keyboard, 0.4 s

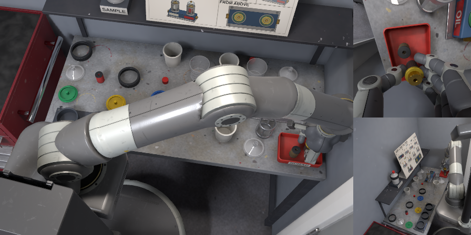R 412 1132 459, 5 99 10, 32 -11 94, 22, tips 0 -22 175, 30 12 176, 0 24 179, -30 14 176. Base. Camera 1199, -1 90 45, 100 1 0

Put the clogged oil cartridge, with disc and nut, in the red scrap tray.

> f23 x15 thumb 0 -4 1 middle 0 7 2
